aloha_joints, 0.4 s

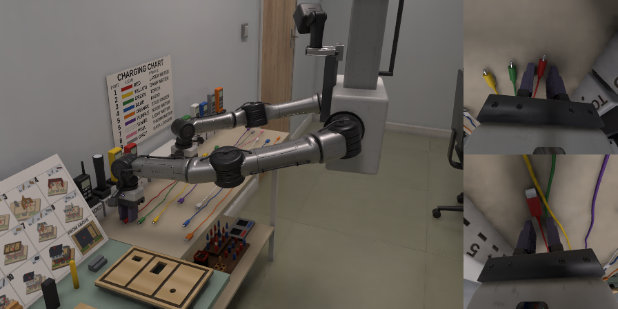R joints 76 -8 -73 43 67 -92 150, 635 73 17, 0 0 -100, -98 19 0, 22. L joints 79 31 -77 34 74 -86 82, 699 442 16, 2 9 -100, 99 -16 0, 24. Torso joints 191. Base. Camera 81 1514 768, 22 -89 -41, -97 -24 0
[1.386, 0.547, -1.350, 0.585, 1.287, -1.495, 1.438, 0.25, 1.329, -0.136, -1.282, 0.756, 1.178, -1.609, 2.615, 0.23, 0.191, 0.000, 0.000, 0.000]

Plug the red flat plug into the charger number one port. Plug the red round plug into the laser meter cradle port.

[1.386, 0.547, -1.349, 0.585, 1.289, -1.494, 1.435, 0.25, 1.313, -0.043, -1.290, 0.893, 1.194, -1.628, 2.655, 0.23, 0.192, 0.000, 0.000, 0.000]
